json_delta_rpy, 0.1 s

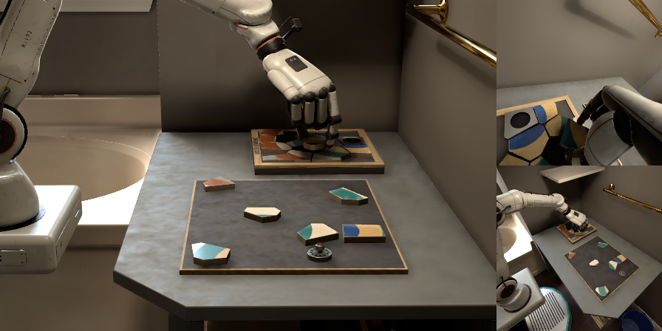R 693 173 71, 14 12 -98, 64 -77 0, 34, tips 21 28 177, 21 104 178, 9 64 89, -14 60 79, -31 60 72. Base. Camera 520 -1418 535, 2 95 -32, 100 -2 0

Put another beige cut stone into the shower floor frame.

{"arm": {"position": {"x": 6.8, "y": 26.4, "z": 0.3}, "rotation": {"roll": -0.1, "pitch": 0.0, "yaw": 7.0}, "grip": 0.14}}
